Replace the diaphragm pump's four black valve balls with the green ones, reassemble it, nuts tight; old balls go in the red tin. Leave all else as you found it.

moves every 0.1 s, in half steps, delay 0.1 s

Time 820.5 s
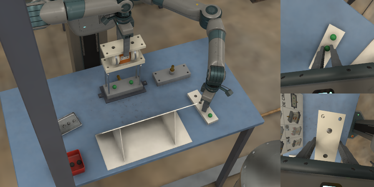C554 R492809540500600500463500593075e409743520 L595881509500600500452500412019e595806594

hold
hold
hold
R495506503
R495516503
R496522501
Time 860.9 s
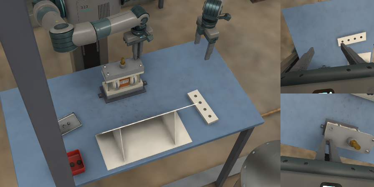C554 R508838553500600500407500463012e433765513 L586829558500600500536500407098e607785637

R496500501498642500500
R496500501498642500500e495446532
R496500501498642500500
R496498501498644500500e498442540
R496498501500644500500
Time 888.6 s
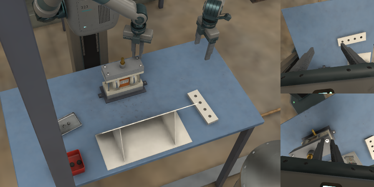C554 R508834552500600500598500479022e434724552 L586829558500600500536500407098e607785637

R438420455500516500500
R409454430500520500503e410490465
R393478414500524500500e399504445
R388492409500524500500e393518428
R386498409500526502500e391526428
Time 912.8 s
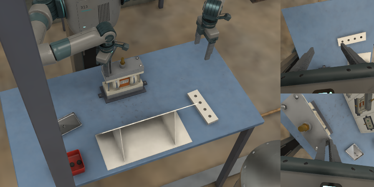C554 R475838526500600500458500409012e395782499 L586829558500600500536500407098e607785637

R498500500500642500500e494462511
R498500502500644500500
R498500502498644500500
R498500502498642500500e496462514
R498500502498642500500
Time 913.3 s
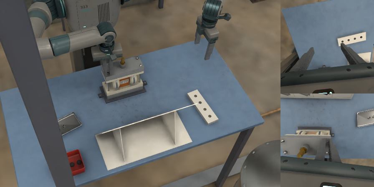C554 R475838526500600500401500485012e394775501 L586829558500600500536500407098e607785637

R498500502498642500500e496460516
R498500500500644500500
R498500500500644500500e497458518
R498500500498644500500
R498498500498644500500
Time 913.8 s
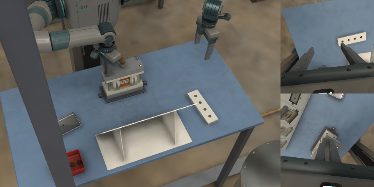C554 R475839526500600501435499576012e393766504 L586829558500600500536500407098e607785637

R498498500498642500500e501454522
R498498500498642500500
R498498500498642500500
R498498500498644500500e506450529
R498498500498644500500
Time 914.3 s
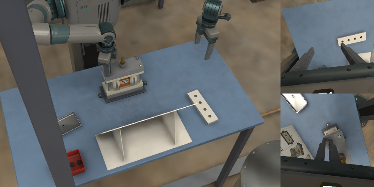C554 R475839527500600501538499592012e393755510 L586829558500600500536500407098e607785637

R498498500498644500500
R498498500498644500500e513446538
R498498500498642502500
R498498500498642502500
R498498500498642500500e520442545
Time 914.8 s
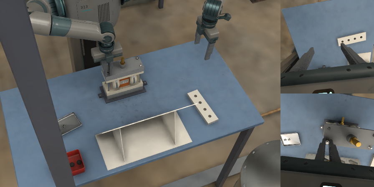C554 R475839527500600501599500517012e394744518 L586829558500600500536500407098e607785637

R498498500498644500500
R498498500498636500500
R498498500498598502500
R498498500498554500500
hold
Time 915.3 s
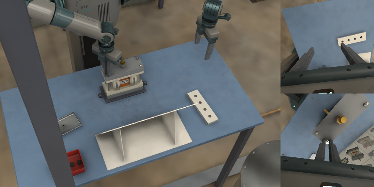C554 R475839527500600500581500442012e397735525 L586829558500600500536500407098e607785637

R496498499500506500500
hold
hold
hold
R498498500500498500510
hold
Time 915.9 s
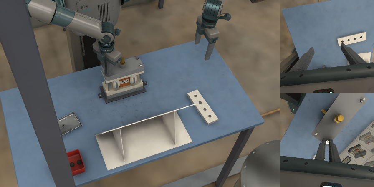C554 R475839527500600500578500437012e398734526 L586829558500600500536500407098e607785637

hold
hold
R496498501500476500500
R496498501500434500500
R496500501500392500500e486546460
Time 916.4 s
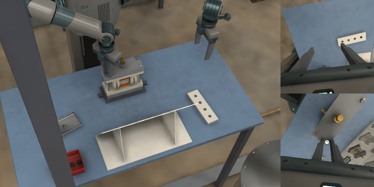C554 R475839526500600500580500440022e398734526 L586829558500600500536500407098e607785637

R498500500500368500500
R498500500500360500500
R498498502500358500500
R498498502500358500500e488558456
R496498501500358500500
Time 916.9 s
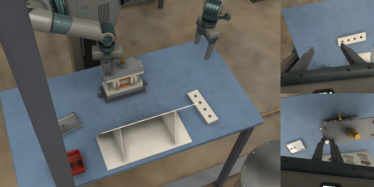C554 R475839526499600500598500520022e394744517 L586829558500600500536500407098e607785637

R496500501502358500500e493554463
R496500501502356500500
R498500502502356500500
R498500502500356498500e498552471
R498498502500358498500
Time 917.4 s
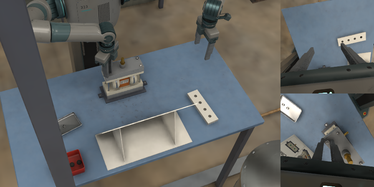C554 R475839526499600500535500594022e393755510 L586829558500600500536500407098e607785637

R498498502500358500500
R498498502500358500500e503550476
R498500502500356500500
R496500499502356500500e505544480
R496500501502356500500
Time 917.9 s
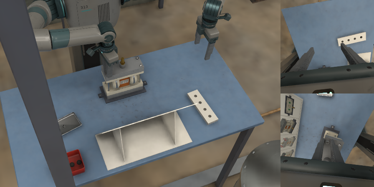C554 R475839526500600500440500580022e393765505 L586829558500600500536500407098e607785637

R496498501500358500500
R498498502500358500500
R498500502500358500500e510544485
R498500502500358500500
R498500502500356500500
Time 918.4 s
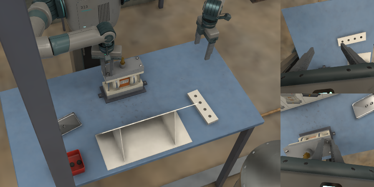C554 R475839526500600500402500482022e394776501 L586829558500600500536500407098e607785637

R498498502500356500500e510540487
R498498502500356500500
R498498500500358500500
R498500502500382500500e509528493
R498500502500424500500
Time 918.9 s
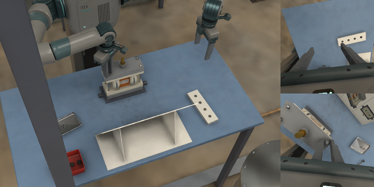C554 R475839526500600500462500407022e395783499 L586829558500600500536500407098e607785637

R496498501
hold
R496498501500498500484
hold
hold
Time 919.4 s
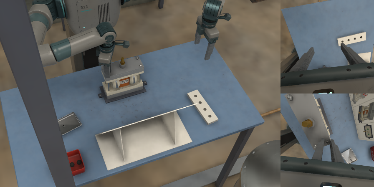C554 R475839526500600500485500401016e395784499 L586829558500600500536500407098e607785637

hold
R498500502500524500500
R498500502498566500500
R498500502498608500500
R498500502498632500500e495470507
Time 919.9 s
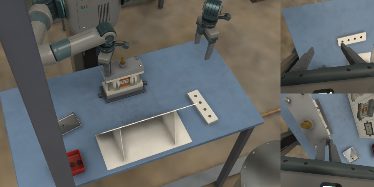C554 R475839526500600500474500404012e395783499 L586829558500600500536500407098e607785637

R498500502500640500500
R498500502500642500500e492462511
R498500502500642500500
R498500502500642500500
R498500502500644500500e494462513
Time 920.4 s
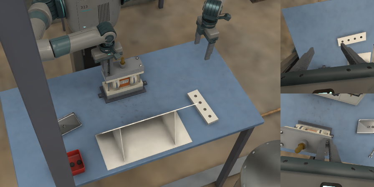C554 R475839526500600500406500466012e394776501 L586829558500600500536500407098e607785637

R498500502498644500500
R498500502498644500500
R498500502498642500500e497458518
R498500502498642500500
R498500500498642500500
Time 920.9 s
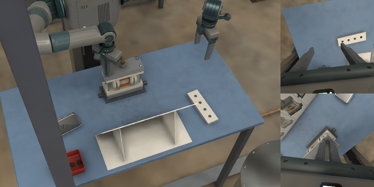C554 R475839526500600500421500561012e393768504 L586829558500600500536500407098e607785637

R498500500498644500500e501456520
R498500500498644500500
R498500500498644500500
R498500500498642500500e504452527
R498498500498642500500
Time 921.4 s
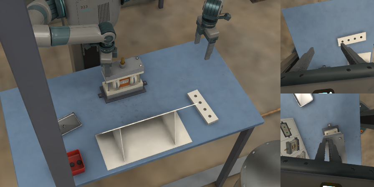C554 R474839526500600500519500598012e393757509 L586829558500600500536500407098e607785637

R498498500498644500500
R498498500498644500500e509448534
R498498500498644500500
R498498500498642500500
R498498500498642500500e518442543
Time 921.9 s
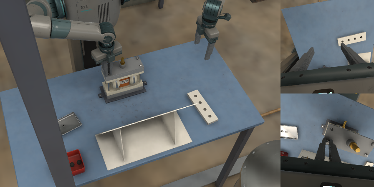C554 R475839527500600501589500545012e393748515 L586829558500600500536500407098e607785637

R498498500498642500500
R498498500498644500500
R498498500498620502500
R496498497498576502500
hold
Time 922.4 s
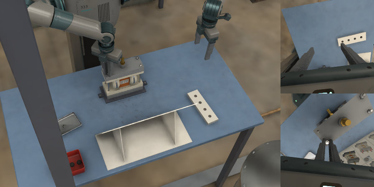C554 R475839527500600501587500451012e397737524 L586829558500600500536500407098e607785637

R496498499500510500500
hold
hold
R498498500500500500510
hold
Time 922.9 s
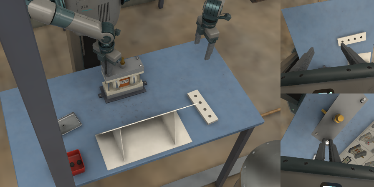C554 R475839527500600501578500438012e397735525 L586829558500600500536500407098e607785637

hold
hold
R496498501498492500500
R496498501498454500500
R496498501500412500500
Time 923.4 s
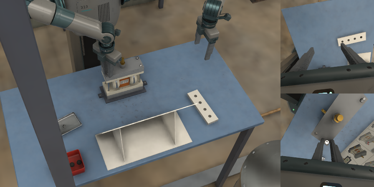C554 R475839526500600500579500438022e398735525 L586829558500600500536500407098e607785637

R498500502500378500500e484554453
R498500500502364500500
R498500500500358500500e488558454
R496498501500356500500
R496498501500356500500
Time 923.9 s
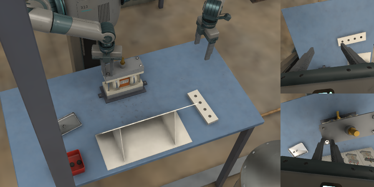C554 R475839526500600500600500510022e395744518 L586829558500600500536500407098e607785637

R496500501502358500500e493556463
R498500502502358500500
R498500500502358500500
R498498502500356500500
R498498502500356498500e498552471
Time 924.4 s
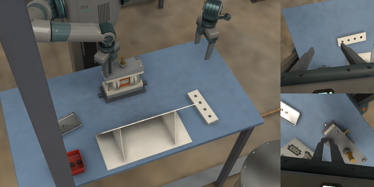C554 R475839526499600500545500589022e393755510 L586829558500600500536500407098e607785637

R498500502500356498500
R498500502502358500500
R496500501500358500500e505544480
R498498502500358500500
R498498502500358500500
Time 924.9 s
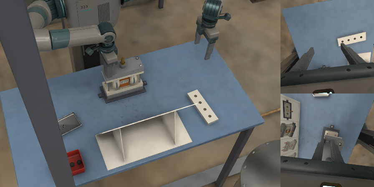C554 R475839526500600500448500586022e393765505 L586829558500600500536500407098e607785637

R498498502500356500500
R496500501500356500500e507546483
R496500501502356500500
R496500501500358500500
R498498502500358500500e510540487
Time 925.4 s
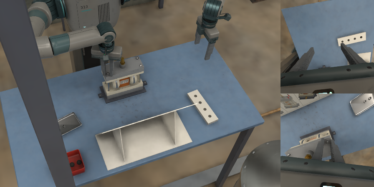C554 R475839526500600500400500492022e393776501 L586829558500600500536500407098e607785637

R498498502500358500500
R498498502500356500500
R498500502500356500500e512540490
R498500502500364500500
R498498502500402500500
